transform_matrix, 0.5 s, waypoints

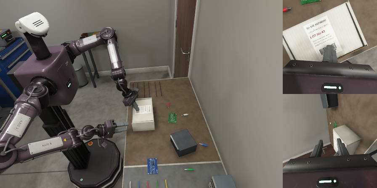R 451 -223 178, 85 38 -35, -38 0 -92, 40. L 510 -20 103, 37 -20 -91, -49 -87 -1, 0. Base. Camera 605 -809 929, -5 75 -66, 100 -1 -9
right matrix: 0.356 -0.380 0.854 0.451 -0.924 -0.003 0.384 -0.223 -0.143 -0.925 -0.352 0.178; gripper: 0.040
left matrix: 0.791 -0.486 0.372 0.510 -0.443 -0.874 -0.200 -0.020 0.422 -0.006 -0.906 0.103; gripper: 0.000
base: 0.000 0.000 0.000

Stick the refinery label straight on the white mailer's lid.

right matrix: 0.358 -0.380 0.853 0.452 -0.923 -0.004 0.385 -0.223 -0.143 -0.925 -0.352 0.178
left matrix: 0.791 -0.487 0.371 0.510 -0.444 -0.874 -0.200 -0.013 0.421 -0.006 -0.907 0.124; gripper: 0.020
base: 0.000 0.001 0.000
